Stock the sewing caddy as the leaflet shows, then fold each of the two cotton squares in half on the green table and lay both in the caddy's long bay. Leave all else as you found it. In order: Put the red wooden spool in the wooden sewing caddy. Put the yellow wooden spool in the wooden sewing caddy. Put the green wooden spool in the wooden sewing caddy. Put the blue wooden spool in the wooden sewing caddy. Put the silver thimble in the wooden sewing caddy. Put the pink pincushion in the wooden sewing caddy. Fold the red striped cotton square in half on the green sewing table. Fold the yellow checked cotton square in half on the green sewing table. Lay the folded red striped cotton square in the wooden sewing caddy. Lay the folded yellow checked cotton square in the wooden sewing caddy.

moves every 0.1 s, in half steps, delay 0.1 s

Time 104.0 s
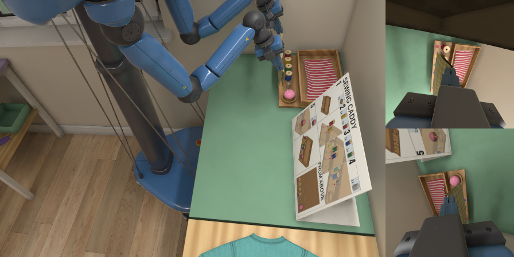C552 R556710473544589493412545513002e468691439 L565711529544589492588455487002e469697528

R607500481 L604498481499500494500
R606502482501500496500 L604500481499500494500
R603502483499500494500 L603504483499500494500
R597506481499500494500 L598506484499500494500
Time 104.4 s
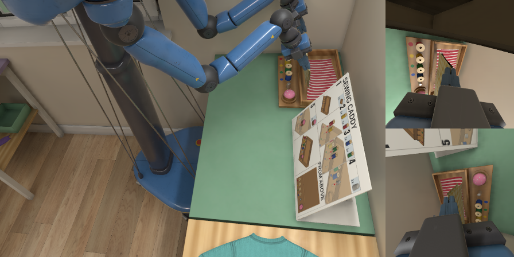C552 R580710470547588493413547513002e483682442 L589710525547588492587453487002e488691528

R592510482499498494500 L590508484
R585514485501498496500 L585512485501500496500
R579518485501500496500 L579518485499500494500
R568528487501500496500 L567528486
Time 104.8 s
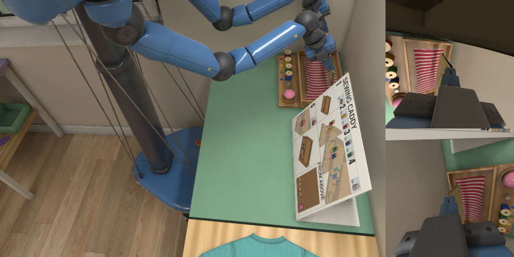C552 R601712466549587492414550512002e497671443 L609713522549587492586450487002e504683527

R551538490 L550538489500500497500
R522548494500500497500 L519548494
R492554497 L488556499
R469558502500500500500 L469556502
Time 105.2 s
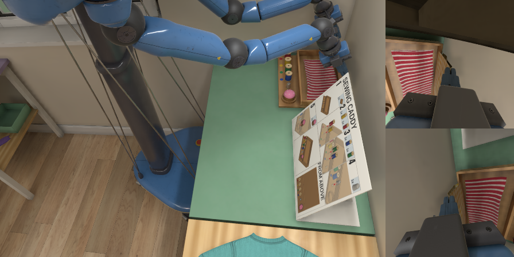C552 R612720465551586492415552512002e506661444 L621721520551586492585449487002e511678526

R458554504500500503500 L459552505502500501500
R452552505500500503500 L454550506500500503500
R451550507501500506500 L451550507501500506500
R451550507501500508500 L448550507501500508500
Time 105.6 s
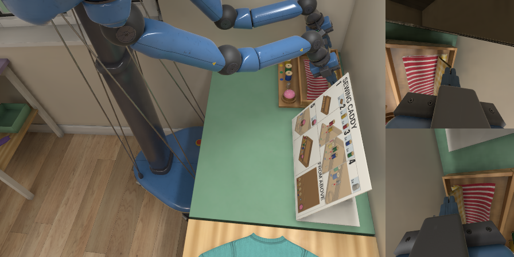C552 R605731465550586492415551512002e500668443 L614731521550586492585449487002e503683527

R448548507502500511500 L448548507502500511500
R448546507502500514500 L448546507502500514500
R451542507503500517500 L451542507503500517500
R457536506503500517500 L457536506502500518500
